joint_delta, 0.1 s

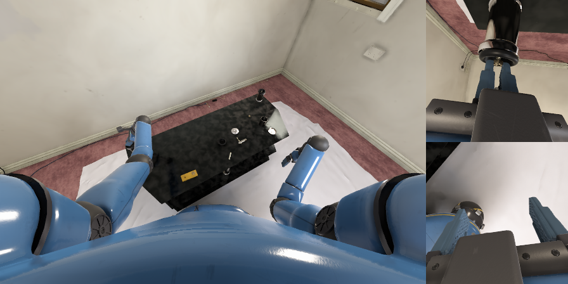R joints 35 9 101 0 -110 -35, 410 -450 570, 0 0 -100, 0 -100 0, 94. L joints 18 35 46 -45 -81 -86, 563 534 550, -17 68 -71, -97 -24 0, 12. Torso joints 407. Base. Head 0 58. Camera 99 0 1318, 52 0 -85, 0 -100 0

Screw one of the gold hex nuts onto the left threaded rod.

L500500495499504503488 B500500500 E500500
